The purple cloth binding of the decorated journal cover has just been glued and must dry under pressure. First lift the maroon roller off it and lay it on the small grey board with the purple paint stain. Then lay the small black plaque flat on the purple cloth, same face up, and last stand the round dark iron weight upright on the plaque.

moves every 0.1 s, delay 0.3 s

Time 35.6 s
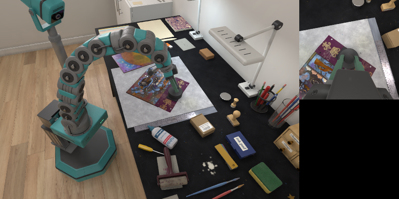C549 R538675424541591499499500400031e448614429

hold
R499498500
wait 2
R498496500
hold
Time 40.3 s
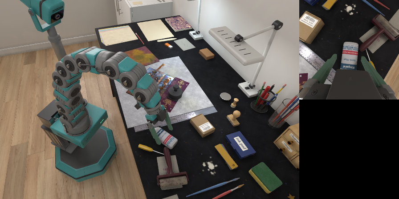C549 R519682357534590473438500422080e442614405

hold
hold
hold
R499499500500500500493
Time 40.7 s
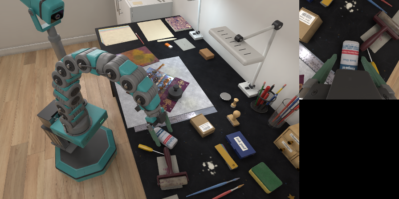C549 R519685357534590472438500422080e442615405

hold
hold
R499499499
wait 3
R499499500500500500493
hold
R499499500500500500493
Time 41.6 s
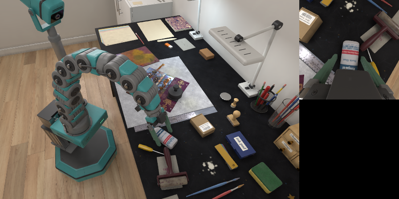C549 R519685356534590472438500422073e442615405

hold
R499499499500500500493
hold
R499499500500500500493
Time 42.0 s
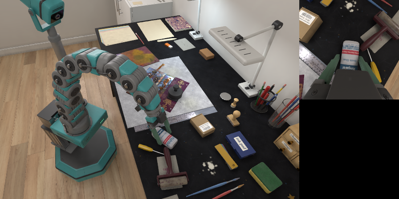C549 R519685357534590472438500422059e442615405

hold
hold
R500498500
R501496502500498499500
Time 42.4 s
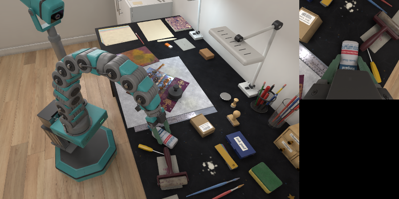C549 R519685356534590472438500422054e442615405

R503492505500495499500
R505488508500492500500
R507489509500488500500
R507494508500484499500
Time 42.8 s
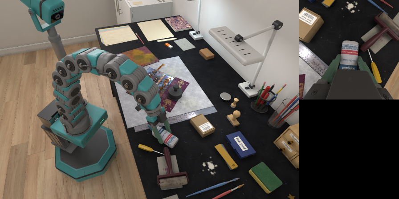C549 R520684357535590473439500420054e442615405

R507498507500482500500
R506499507501482500500
R506499508500482500500
R506499507500481499500
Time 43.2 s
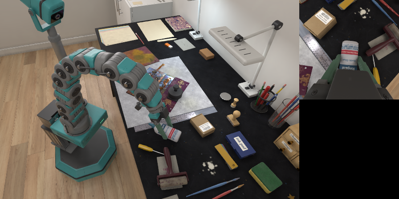C549 R523681361540590481457500410054e441614403

R506499507500481499500
R506499507500482500500
R506499508500482500500
R506499508500481500500
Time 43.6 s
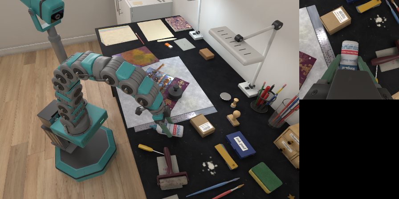C549 R526681365544590493485500401054e440614396

R505499507501482500500
R504499508501482500500
R504500507500484499500
R503505505500488499500
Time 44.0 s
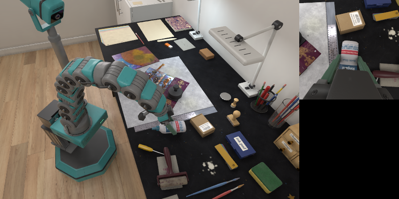C549 R530681368543590506513500401054e442617389

R501508503500493500500
R500508501
R499506500
hold
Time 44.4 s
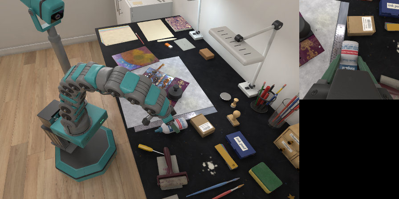C549 R531683371542590515534500406054e446619384

hold
hold
R499499500500500500516
hold
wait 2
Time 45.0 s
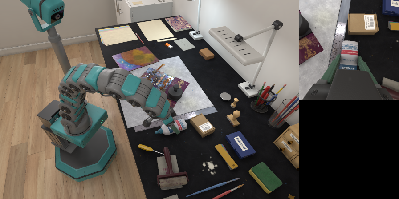C549 R532685371541590515535500406054e446620384

hold
hold
R498496499
R496491498
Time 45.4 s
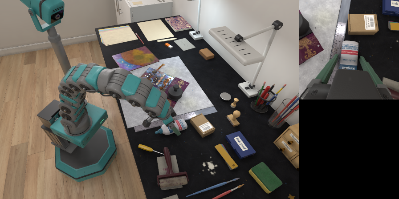C549 R532685371541590515535500406070e446620384

R491483497
R485473494
R480472489500505500500
R475483483500512500500
